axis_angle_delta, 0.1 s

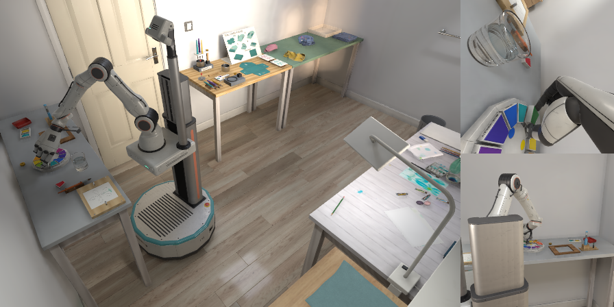R 564 -340 56, 49 -31 -82, 62 78 7, 22, tips 22 36 176, 21 95 178, 9 64 89, -14 61 80, -31 59 72. Base. Camera 835 1329 1196, -58 -51 -64, -66 75 0

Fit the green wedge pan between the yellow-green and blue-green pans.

position: 0.0 0.0 -0.8; rotation: 0.68 -0.74 -0.01 1.7; gripper: 0.7; thumb: 0.1 1.1 -0.2; index: 0.2 -1.2 -0.3; middle: 0.0 0.0 0.0; ring: 0.0 0.0 0.0; little: 0.1 0.0 0.1
base: 0.0 0.0 0.0
